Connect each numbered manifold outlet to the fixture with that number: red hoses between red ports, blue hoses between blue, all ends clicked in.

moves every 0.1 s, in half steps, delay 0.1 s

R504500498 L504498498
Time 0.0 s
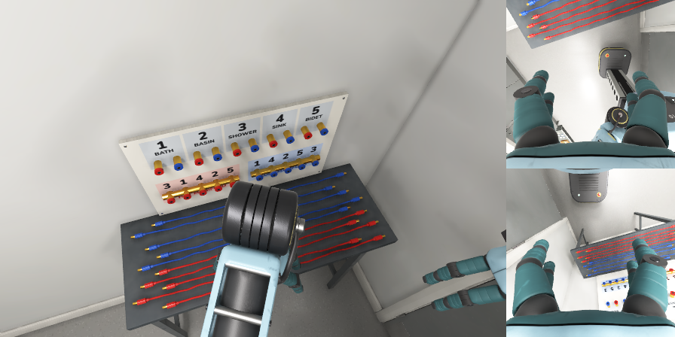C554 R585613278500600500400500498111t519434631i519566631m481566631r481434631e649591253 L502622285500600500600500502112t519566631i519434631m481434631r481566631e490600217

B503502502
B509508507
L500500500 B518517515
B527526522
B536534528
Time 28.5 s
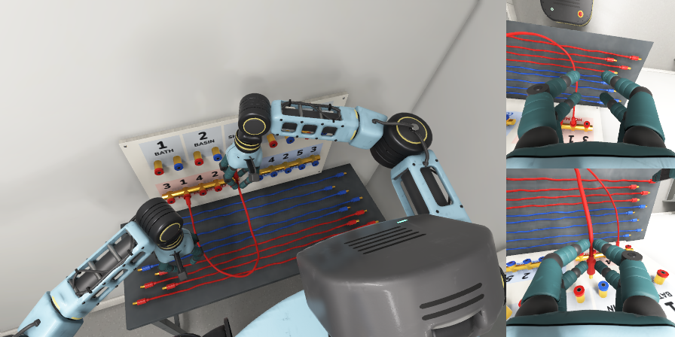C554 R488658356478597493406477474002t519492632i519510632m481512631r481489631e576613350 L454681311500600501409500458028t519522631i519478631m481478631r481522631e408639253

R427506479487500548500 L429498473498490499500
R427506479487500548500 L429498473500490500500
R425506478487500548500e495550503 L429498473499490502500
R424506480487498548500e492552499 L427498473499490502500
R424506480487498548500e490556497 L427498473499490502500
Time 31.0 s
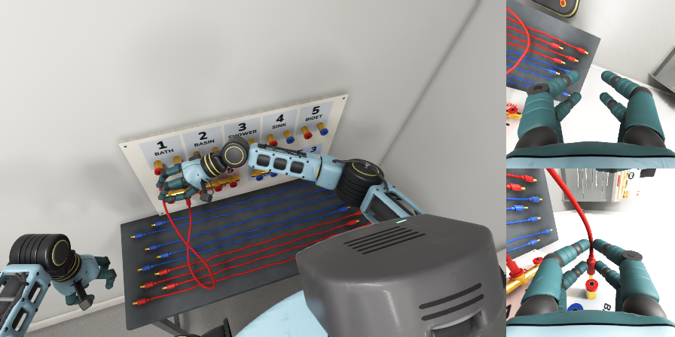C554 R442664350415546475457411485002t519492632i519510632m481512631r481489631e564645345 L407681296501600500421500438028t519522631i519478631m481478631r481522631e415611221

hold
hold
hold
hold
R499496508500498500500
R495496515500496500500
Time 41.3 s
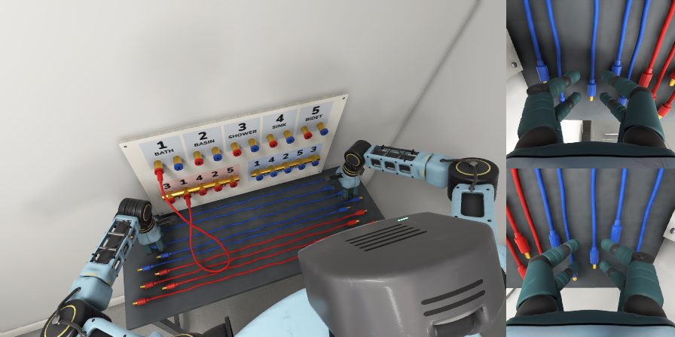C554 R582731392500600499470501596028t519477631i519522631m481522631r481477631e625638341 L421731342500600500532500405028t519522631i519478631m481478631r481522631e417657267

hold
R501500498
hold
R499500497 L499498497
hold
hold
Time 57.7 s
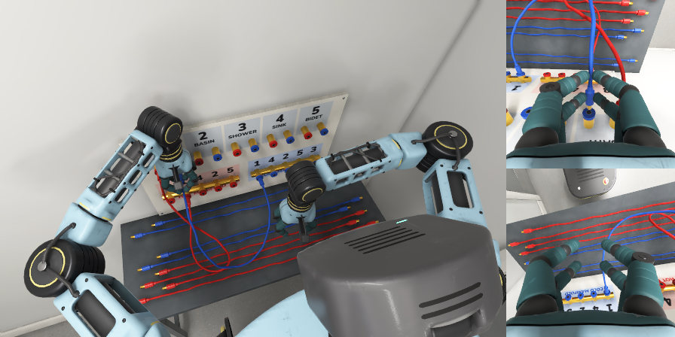C554 R527681334500600500401500490028t519478631i519522631m481522631r481478631e601620351 L452663356500600502405500468002t519509632i519491632m481487631r481510630e420627289

L495500522502500501500
hold
L499498502
hold
R500500500
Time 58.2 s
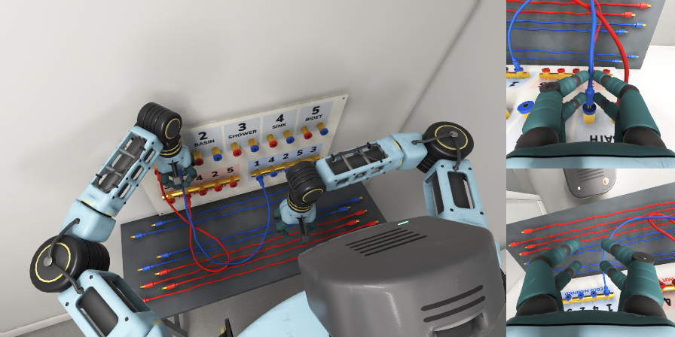C554 R527681333500600500401500490028t519478631i519522631m481522631r481478631e601620351 L451663359499600503405500468002t519509632i519491632m481487631r481510630e421627291

hold
L498500506t500468478i500543465m500540470r500460469
L495502515t500465474i500546458m500544463r500456462
L492504527t500464473i500547457m500545462r500456461
L489506534
L489508534
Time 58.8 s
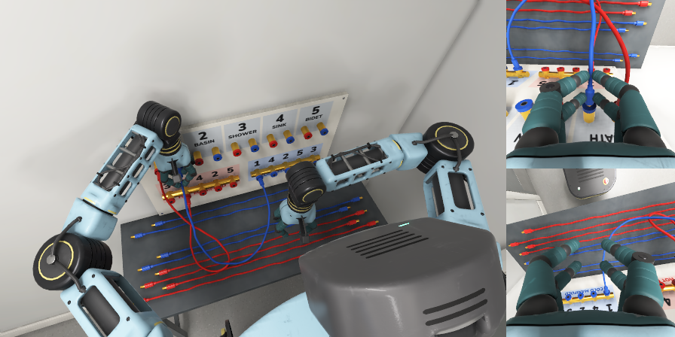C554 R527680333500600500401500490028t519478631i519522631m481522631r481478631e601620351 L451663361499600502405500468002t519509632i519491631m481487631r481510630e422627292

L489506534
L493504521
L497504510
L500502500e488492486
L503500490e487496481
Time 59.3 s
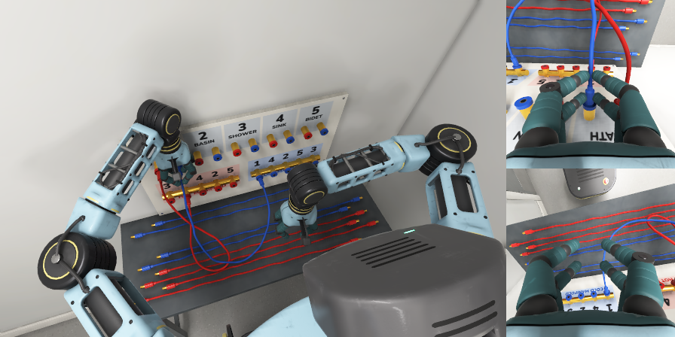C554 R527680333499600500401499490028t519478631i519522631m481522631r481478631e601620351 L451663362499600503405500468002t519509632i519491631m481488631r481510630e424627294

L504498487e488494486
Le494498492
hold
hold
hold
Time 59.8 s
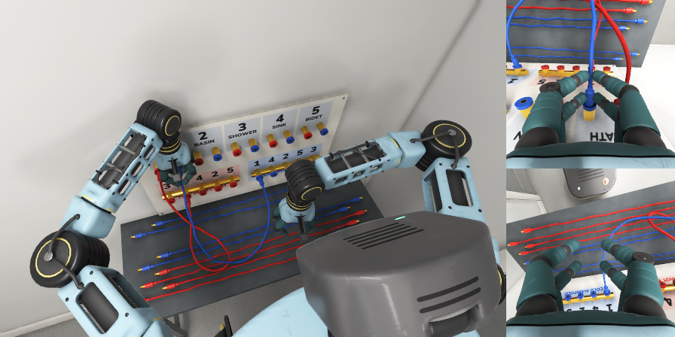C554 R527681334500600500401500490028t519478631i519522631m481522631r481478631e601620351 L451663362499600503405500468002t519509632i519491631m481488631r481510630e421626291

hold
Lt500466475i500545460m500543465r500458464
L502498492t500480486i500531478m500530481r500471481
Lt500501497i500503496m500505497r500497497
Rt500497500i500503500m500503500r500497500 L503496490t500512499i500487499m500491500r500511500
R505498497 L507480479t500513500i500484501m500490501r500513501
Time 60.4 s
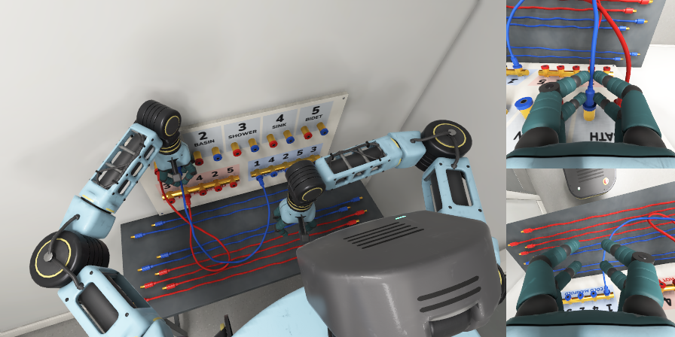C554 R527681334500600500401500490028t519478631i519522631m481522631r481478631e601620351 L451663362499600503405500468003t519511631i519491630m481487631r481512630e421626291

R511500499500504500500 L508462461500496500500t500513501i500484501m500489501r500513501
R531504510500514500500 L506456428498486499500t500505501i500493501m500494501r500507501e473478460
R551508518500526500500 L502464400496474499500m500498500r500501500e460480435
R571510527500534500500 L491480384494462498500t500499500i500501500m500501500e455486418
R581512528501538498500 L481496383494456498500e457498411
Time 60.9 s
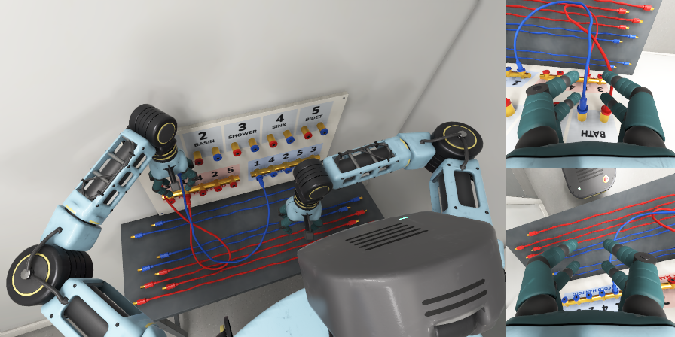C554 R532681336499600500400499499034t519475631i519525631m481525631r481475631e606620350 L451656349499600503409500459030t519523632i519477631m481477631r481523631e417623285

R583510529501540498500 L468512397497452497500
R581510530501540498500 L458524413497452497500
R579510529500538500500 L450534425498452499500
R577510529500536500500 L447538435498452499500
R577512529501538498500 L446540439498452499500
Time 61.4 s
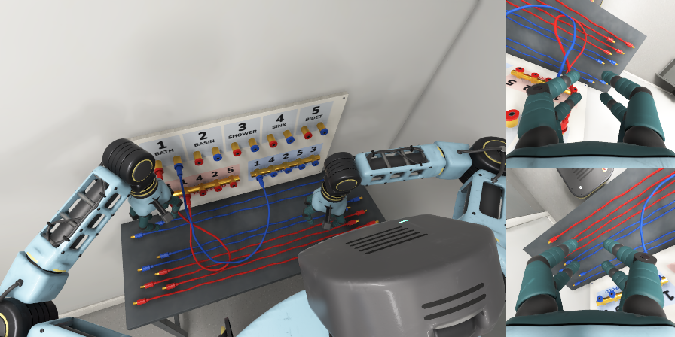C554 R549684342499600500404499528034t519475631i519525631m481525631r481475631e624622343 L443660329500600501428501431029t519522631i519477631m481478631r481522631e409624265

R574512530501538498500 L447542441498452499500
R571516533501538498500 L447546448498452499500
R566520538501538498500 L446552458497452501500
R559528544501540498500 L446560472499452502500
R551536552501542498500 L447568487499452502500
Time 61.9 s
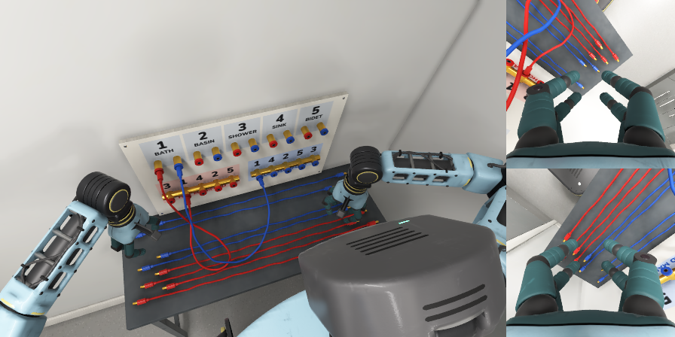C554 R565687350500600500416500554034t519475631i519525631m481525631r481475631e638625332 L431670319500600500457500410029t519523631i519477631m481478631r481522631e407626248

R539546561500544500500 L451580508500454500500
R528554570500544500500 L454590525500454500500
R517564579502546501500e481508521 L456600545500454500500
R509570583503546499500 L457606556501454503500
R504572587503548499500 L459610564501454503500
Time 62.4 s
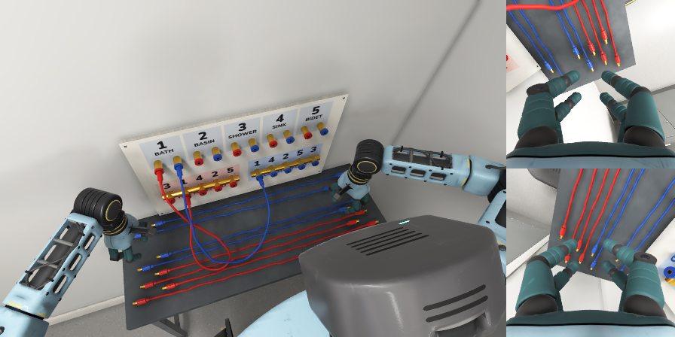C554 R572700366500600499441500580034t519475631i519525631m481525631r481475631e638628332 L420691324500600499494499400029t519523631i519477631m481478631r481522631e407630249

R502574587503546499500 L458612566501456503500
R503574585502546501500 L460610567502456501500
R501574582502542501500 L462608566504460501500
R495574574502532501500 L469600564503470503500
R492574565502522501500 L474592561503480503500
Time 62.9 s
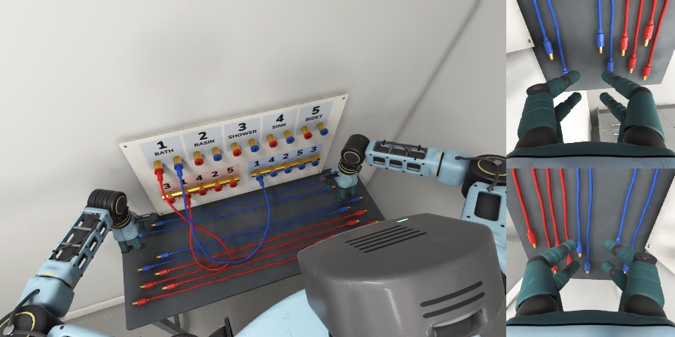C554 R572715383500600499467501594034t519475631i519525631m481525631r481475631e630632338 L412713337501600499523499403029t519523631i519477631m481478631r481522631e409638262

R487574555 L479582558
R485570548 L482572555502496501500e539534575
R487556536 L489556543
R490538524 L492538531
R492520512 L497520516
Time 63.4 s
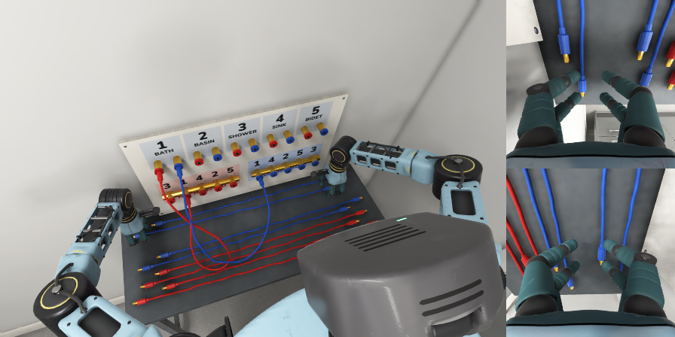C554 R570730394500600499474501597034t519475631i519525631m481525631r481475631e619640344 L407730349500600499530499405029t519523631i519477631m481478631r481522631e416646277

hold
hold
hold
hold
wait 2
L500498500
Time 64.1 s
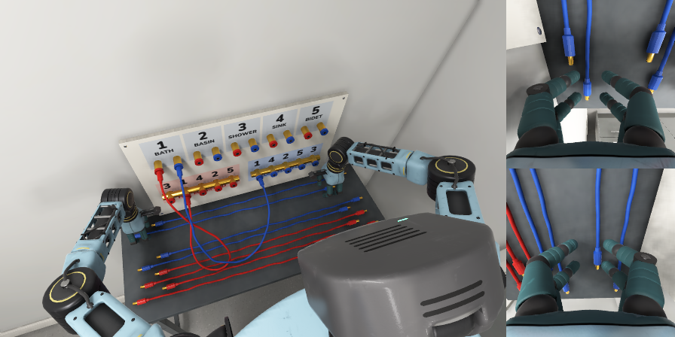C554 R569731395500600500474500596034t519475631i519525631m481525631r481475631e616642345 L407731350500600500529500404029t519523631i519477631m481478631r481522631e418648280

R501498498
hold
hold
R497506501 L503506499
R496516505502502501500 L504514499500498500500
R496524505 L504524499
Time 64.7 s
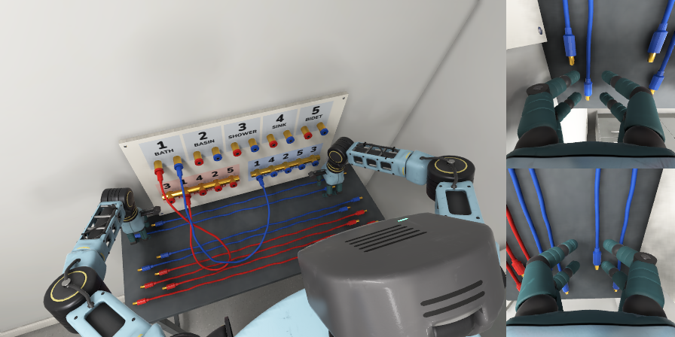C554 R569732396500600500474500597034t519475631i519525631m481525631r481475631e616642345 L407732351500600500529500404029t519523631i519477631m481478631r481522631e419648280

R497528501e479510506 L504528501
R501528498 L503528499
R501524498 L501524498
R501516496 L501516496
R501508498500500500500
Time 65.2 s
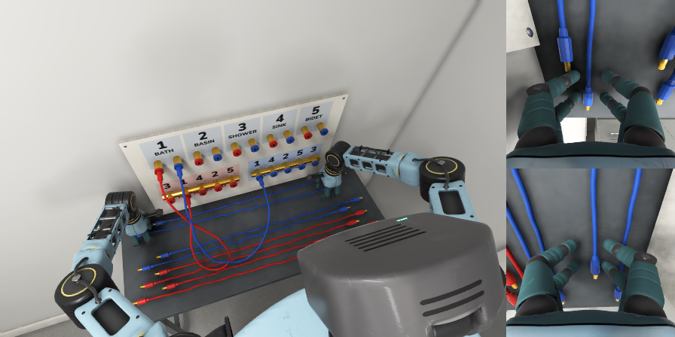C554 R569737397500600500475500597034t519475631i519525631m481525631r481475631e613644346 L407737351500600500530500405028t519523631i519478631m481478631r481522631e421651282

R501508498
Rt500504500i500495500m500495500r500504500 Lt500495500i500505500m500505500r500495500
hold
hold
Rt500505500i500495500m500495500r500504500 Lt500495500i500505500m500505500r500495500
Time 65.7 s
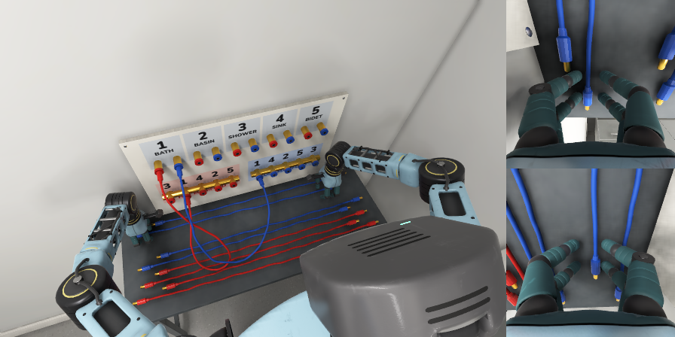C554 R569737397500600500475500597027t519478631i519522631m481523631r481478631e612644346 L407737351500600500530500405020t519518631i519482631m481480631r481518631e421651283

Ri500495500m500495500r500504500 Lt500496500i500504500m500505500r500496500
Rt500504500m500495500r500504500 Lt500496500i500504500m500505500r500496500
Rt500505500i500495500m500495500r500504500 Lt500496500i500504500m500505500r500496500
Ri500495500m500495500r500504500 Lt500496500i500504500m500505500r500496500
Rt500504500m500495500r500504500 Lt500496500i500504500m500505500r500496500
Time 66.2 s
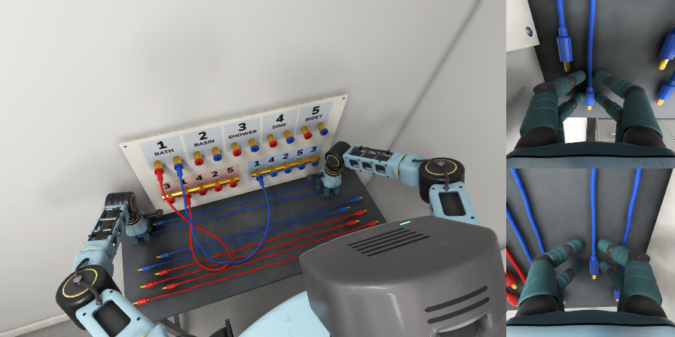C554 R569737397500600501475499597017t519483631i519516631m481520631r481482631e612644346 L407737351500600500530500405011t519514631i519486631m481484631r481514631e421651283

Rt500504500i500495500m500499500r500499500 Lt500496500i500504500m500501500r500500501
Rt500504500i500495500m500501500 Lt500496500i500504500
Rt500504500m500501500 L501508496500500500500t500496500i500504500r500501500
Rt500504500i500495500 Lt500495500i500505500
Rt500504500i500495500 Lt500495500
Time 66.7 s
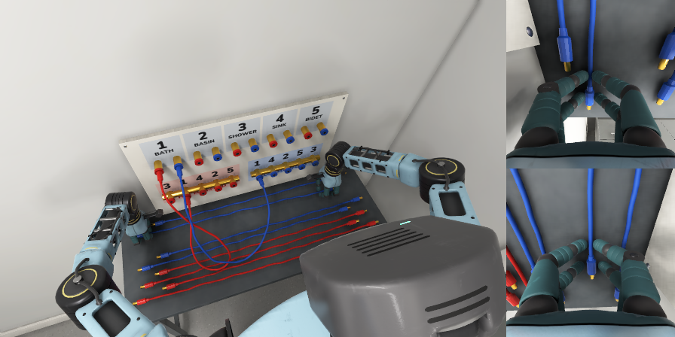C554 R569737397499600501475499597006t519488631i519511631m481520631r481482631e612644346 L407737351500600500530501405004t519509631i519489631m481484631r481513631e421651283

Rt500504500 L501508498t500494500i500506500
Rt500505500i500495500 Lt500495498i500508497m500507498r500493498
Rt500505500i500494500 Lt500486493i500522489m500521491r500479491
Rt500506500 Lt500478487i500533479m500532483r500468482
Rt500505498i500492497m500494499r500505499 Lt500475485i500536476m500534480r500466479
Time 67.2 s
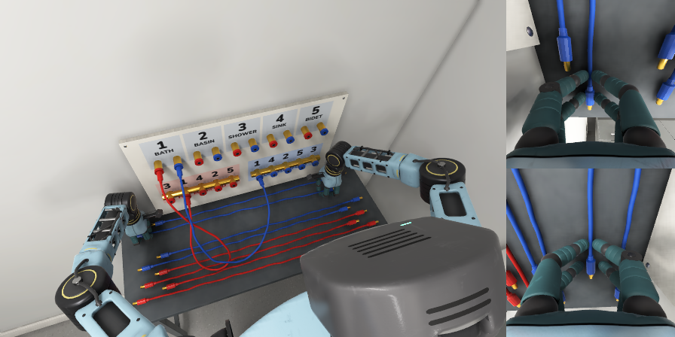C554 R569737397499600500475499597003t519491632i519510632m481520631r481481631e612644346 L407737351500600501530501405002t519509632i519490632m481486631r481512631e421651282

Rt500515493i500479489m500480493r500519493
Rt500523487i500467479m500468485r500531485
Rt500525485i500464475m500469482r500530483 Lr500467479
Rt500525485i500463475m500472483 L501506498
R501498496 L501496496
R502484492 L502482494
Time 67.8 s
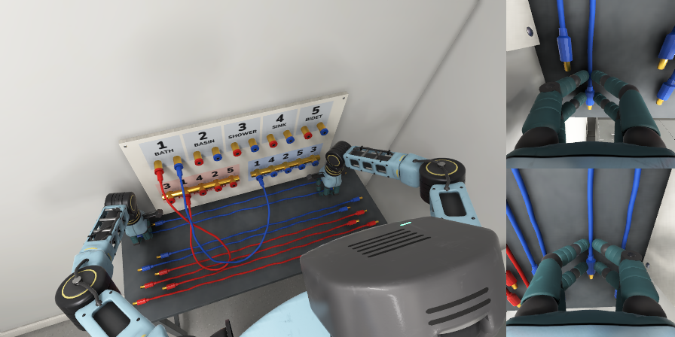C554 R569737397499600500475499597002t519491632i519510632m481512629r481489629e612644346 L407737351500600501530501405002t519508632i519490632m481487631r481511631e421651282

R506468481 L507466483
R510454468 L514452469
R512450456 L518450457
R511456457 L515456459
R509472471 L511472472
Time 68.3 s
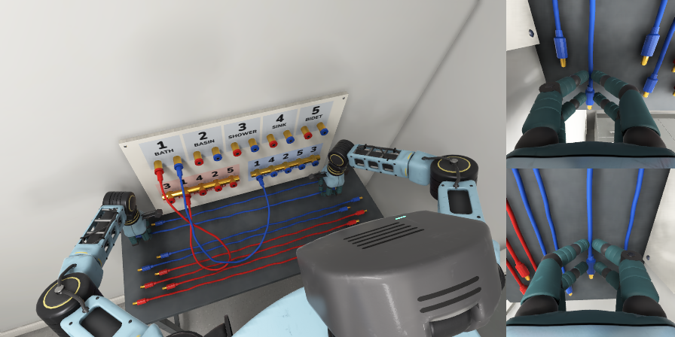C554 R570731393500600501475499597002t519491632i519510632m481512629r481489629e619640344 L409731347499600500530501405002t519508632i519490632m481487631r481511631e416647276

hold
hold
hold
hold
R501498496
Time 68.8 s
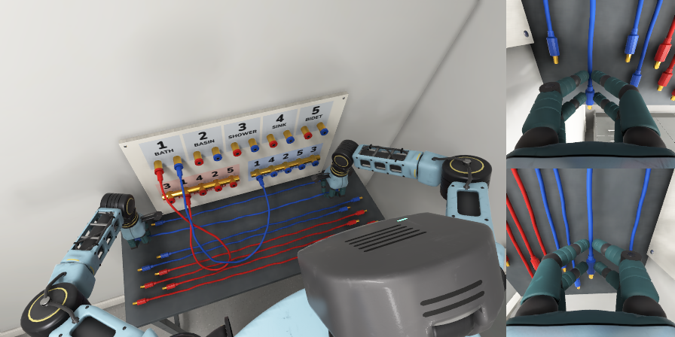C554 R570728389500600500475500597002t519491632i519510632m481512629r481489629e622638343 L410728344499600500530500405002t519508632i519490632m481487631r481511631e414645272

hold
L501500496
R501500496 L501500496
hold
hold
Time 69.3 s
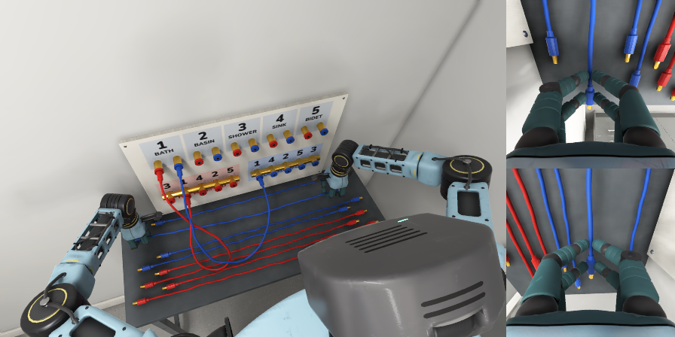C554 R570727389500600500475500597002t519491632i519510632m481512629r481489629e622638343 L410728344500600500530500405002t519508632i519490632m481487631r481511631e414645272

hold
hold
hold
L498512508
L493524515
L491536522
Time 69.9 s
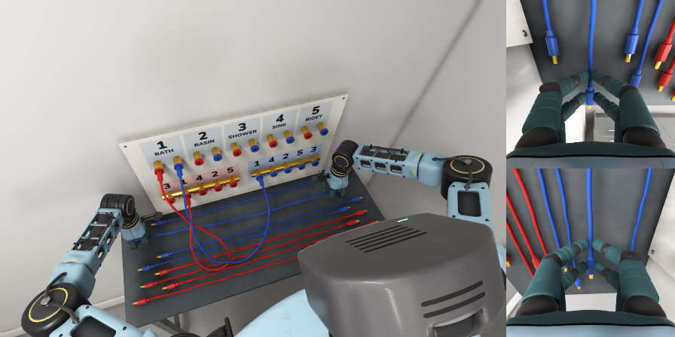C554 R571727389500600500475500597002t519491632i519510632m481512629r481489629e622638343 L410729344500600500530500405002t519508632i519490632m481487631r481511631e414645272

L490538526
L490534524
L493526517m500532480r500468479
L498516508t500484491i500525485m500524487r500477487
L499506502t500500497i500505495m500506496r500495496
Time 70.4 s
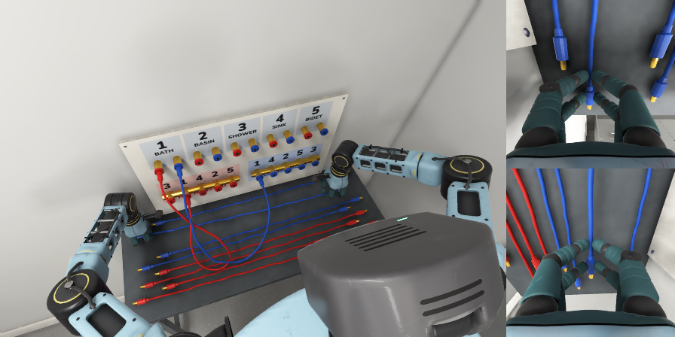C554 R570728389500600500475500597002t519491632i519510632m481512629r481489629e622638343 L407736350500600500530500405002t519508632i519490632m481487631r481511631e419650279

Lt500512499i500490499m500493500r500509500
Lt500514499i500487499m500491500r500511500
Lt500515501i500485501m500490501r500512501
Lt500506501i500492501m500494501r500507501
Li500497500m500498500r500502500
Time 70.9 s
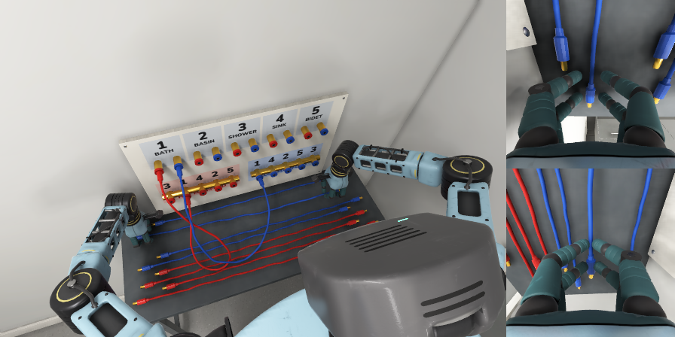C554 R571727389500600500475500597002t519491632i519510632m481512629r481489629e622638343 L407737350500600500530500405028t519523631i519479631m481479631r481522631e420651280

R501498498 L501496498t500498500
L501486498i500501500
L501472498
L501466498
L501470496
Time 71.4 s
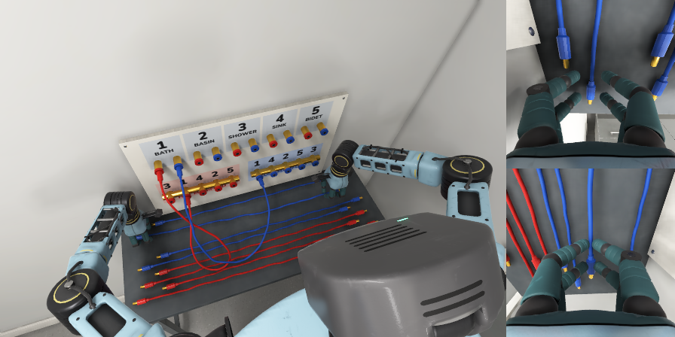C554 R571727389500600500475500597002t519491632i519510632m481512629r481489629e622638343 L407734350499600500530500405028t519522631i519478631m481478631r481522631e419650280

L501480496
hold
hold
hold
L506508500500506500500
L510518501500510500500e509504518
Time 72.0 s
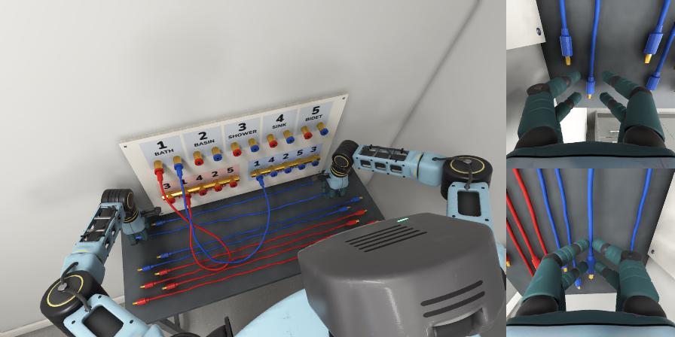C554 R571727389500600500475500597002t519491632i519510632m481512629r481489629e622638343 L407731350500600500530500405028t519522631i519478631m481478631r481522631e418648278

L510528501
L504528499
L503528499500502500500
L501524498
L501516498
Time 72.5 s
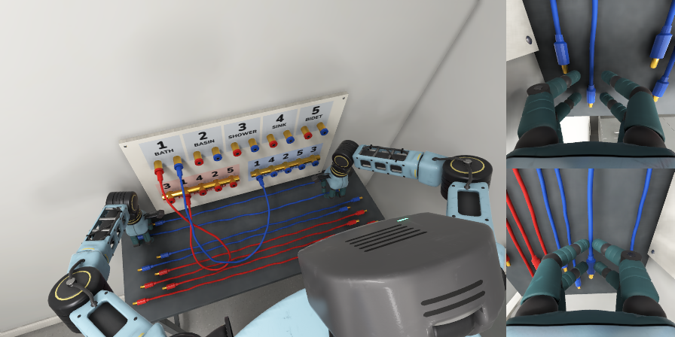C554 R571727389500600500475500597002t519491632i519510632m481512629r481489629e622638343 L409736350500600500526500403028t519522631i519478631m481478631r481522631e420650281

hold
Lt500495500i500504500m500504500r500495500
hold
Lm500504500
L501506498500500500500t500495500i500504500m500504500r500495500
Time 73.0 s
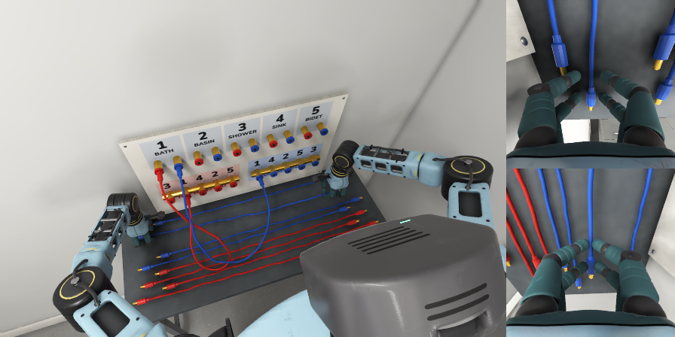C554 R571727389500600500475500597002t519491632i519510632m481512629r481489629e622638343 L409737350500600500525500403024t519520631i519480631m481480631r481520631e420650281

Li500504500m500504500
Lt500495500i500504500m500504500r500496500
Lt500495500i500504500m500504500r500496500
Li500504500m500504500r500496500
Lt500496500i500504500m500504500r500496500
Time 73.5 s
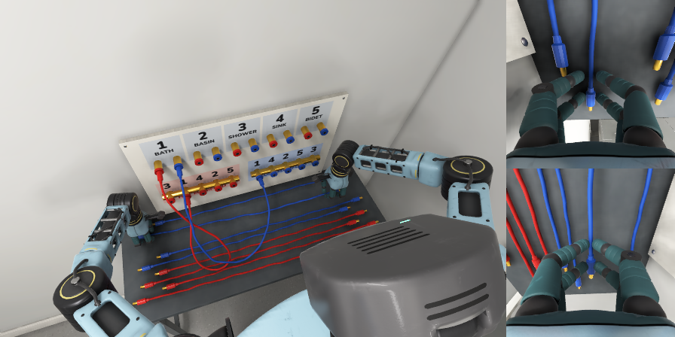C554 R571727389500600500475500597002t519491632i519510632m481512629r481489629e622638343 L409737350500600500525500403014t519514631i519484631m481485631r481515631e420651281

Lt500496500i500499500m500499500r500501500
Lt500496500
Lt500495500
hold
Lt500496500
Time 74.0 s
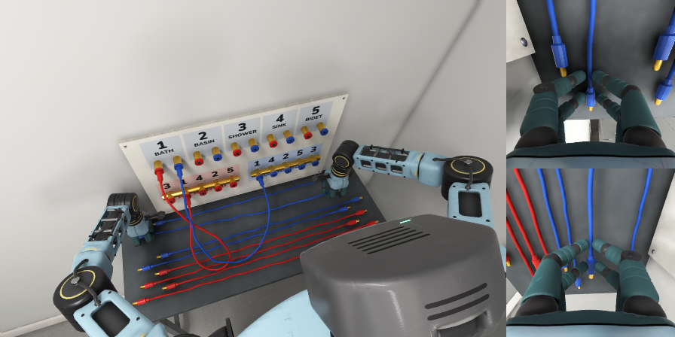C554 R571727389500600500475500597002t519491632i519510632m481512629r481489629e622638343 L409737350500600500525500403007t519509631i519485631m481485631r481515631e420651281

Lt500496500
Lt500496500
Lt500496500
Lt500495500
Lt500496498i500506498m500506498r500494498
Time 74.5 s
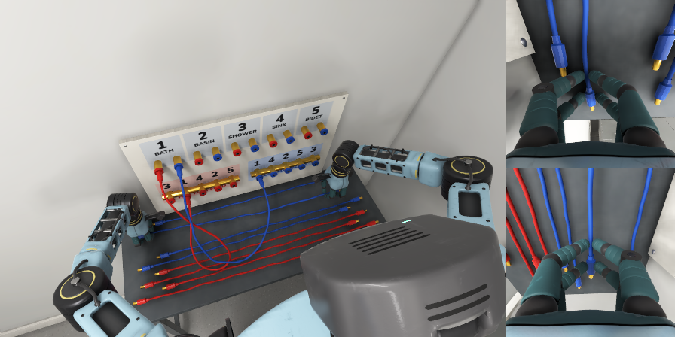C554 R571727389500600500475500597002t519491632i519510632m481512629r481489629e622638343 L409737350500600500525500403004t519505631i519484631m481485631r481515631e420651281

Lt500488493i500520492m500519492r500481492
Lt500481488i500531484m500530484r500470484
Lt500478486i500534481m500532481r500468481
L501500498
L501488496
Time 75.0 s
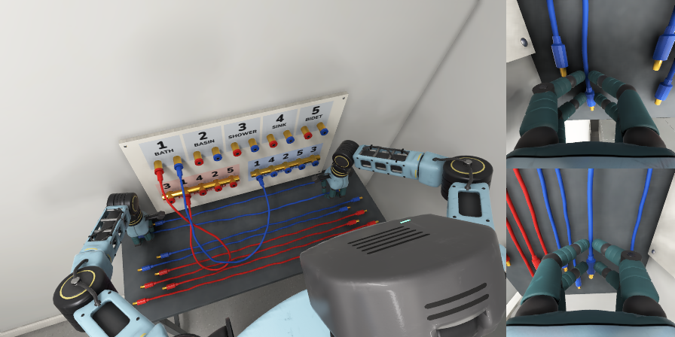C554 R571727389500600500475500597002t519491632i519510632m481512629r481489629e622638343 L409737350500600500525500403003t519504631i519485630m481487630r481512630e420651281

L504472489
L510456476
L514450462
L515452459
L513464466
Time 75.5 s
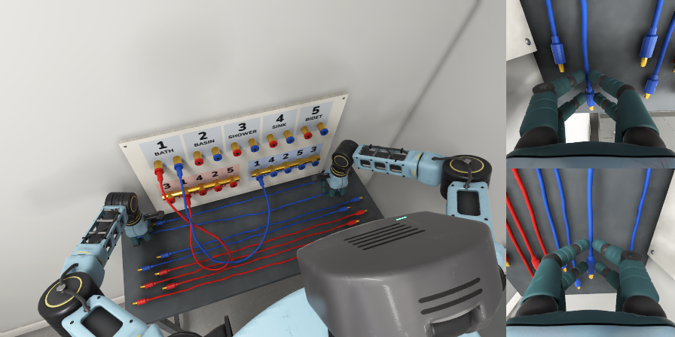C554 R571727389500600500475500597002t519491632i519510632m481512629r481489629e622638343 L410732347500600500525500403003t519504631i519485630m481487630r481511630e416647276

L509480480
hold
hold
hold
hold
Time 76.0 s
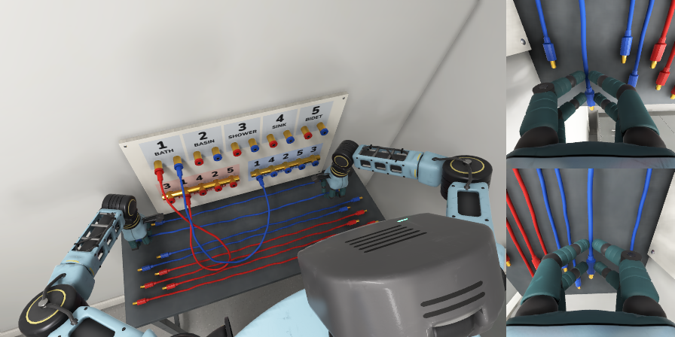C554 R570727389500600500475500597002t519491632i519510632m481512629r481489629e622638343 L411728343500600500525500403003t519504631i519485630m481487630r481511630e414645271

R507494479 L507494477
R513492458500498500500 L516492455500502500500
R524486426500496500500 L527486421500504500500
R533482403500494500500e563480459 L536482394500506500500
R536482386500492500500e565478454 L542480375500508500500
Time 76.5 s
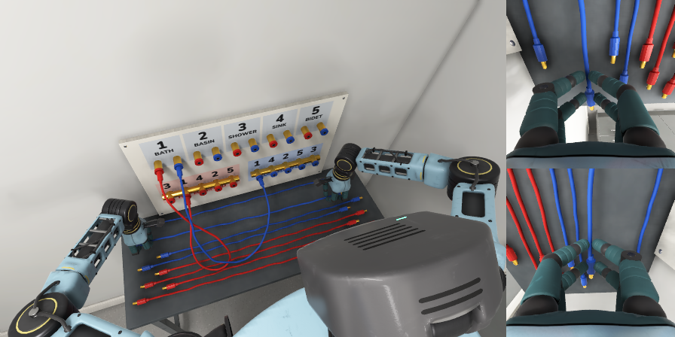C554 R572726384500600500474500596002t519491632i519510632m481512629r481489629e627637340 L413727337500600500524500403003t519504631i519485630m481487630r481511630e411643265

R538482380498490499500 L546482368498510499500
R537486377498486499500 L546484368499514497500
R537488377498482499500 L548486368499518497500
R536484379498478499500 L550482369499522497500
R532476384498474499500 L556474377498526499500
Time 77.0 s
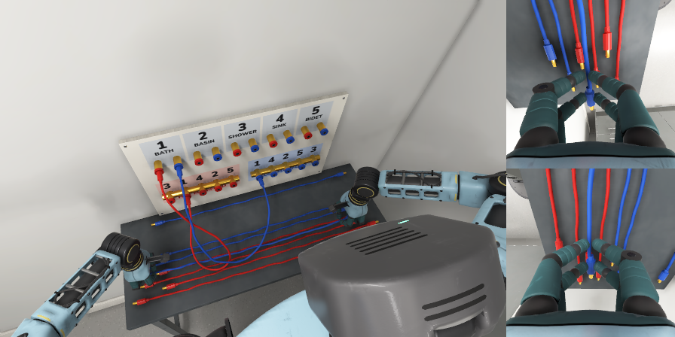C554 R580723359500600501465499594002t519491632i519510632m481512629r481489629e641633328 L422723310500600501516501401003t519504631i519485630m481487630r481511630e408634242

R523460409498466499500 L558454409498534499500
R512442441498458499500 L560432450498540499500
R501428477498452499500 L557416491498544499500
R493422502498452499500 L554408521496544499500
R486418517498452499500 L551404537495544496500
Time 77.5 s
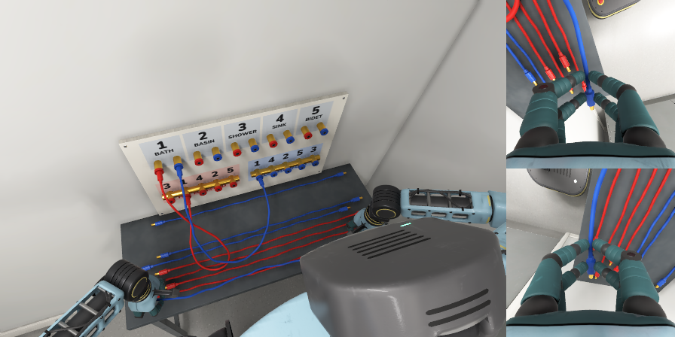C554 R584714341500600501443499582002t519491632i519510632m481512629r481489629e650631315 L434712293500600501491501400003t519504631i519485630m481487630r481511630e410625228

R483416520498452499500 L549402543494544494500
R483416520498452499500 L551400544494546494500
R486418519500450500500 L555400545495546496500
R486426517500450500500 L565406548500546500500e487520588
R486434517500452500500 L576412551504544501500e491516602
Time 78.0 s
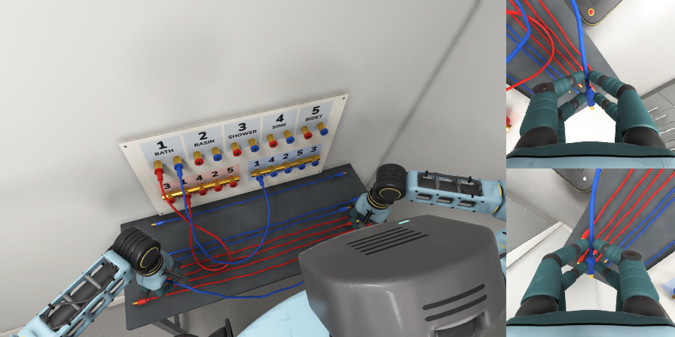C554 R581696345500600500418500557002t519491632i519510632m481512629r481489629e650628315 L445692302502600497460498409003t519504631i519485630m481487630r481511630e408628237

R486450512500454500500 L591424558506542502500e498514625
R486466510500456500500 L602436562506540502500e508514641
R488482505500460500500 L612450565504538501500e527512660
R489492503499462502500 L618460565503536499500
R489498501497464501500 L620466565501534498500
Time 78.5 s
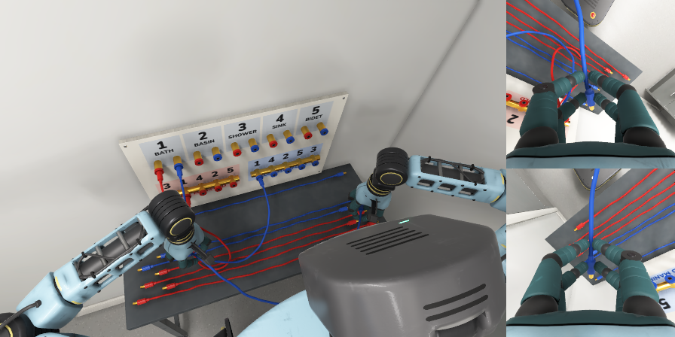C554 R578686348500600501403500526002t519491632i519510632m481512629r481489629e648626318 L464676314500600499434499425003t519504631i519485630m481487630r481511630e409631263

R488498498500464500500 L620466563501532498500
R488498498500464500500 L622466564501532498500e580478632
R488498498500464500500e491492514 L620466563503532499500e584462619
R489500501500464500500 L618468565503534499500e595460606
R487504508500466500500 L614468565503534499500e599466590
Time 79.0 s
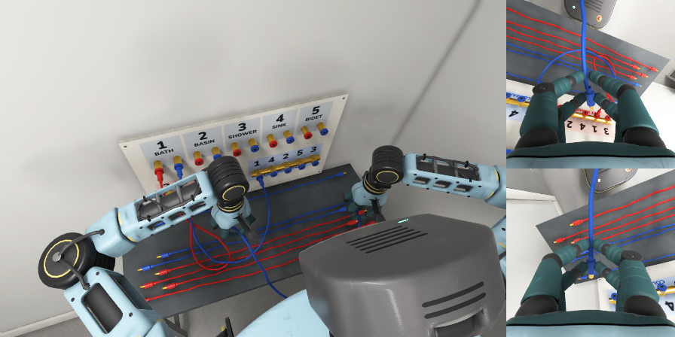C554 R575686348500600500400500499002t519491632i519510632m481512629r481489629e646626321 L490669328499600499418499443003t519504631i519485630m481487630r481511630e424629294

R480518529500468500500 L600468574501534498500
R472532554499470502500 L582468578501532498500
R469546578499478502500 L550472579503528499500
R465556592502484501500 L521478572503522497500
R465560598502490501500 L500480565503518497500
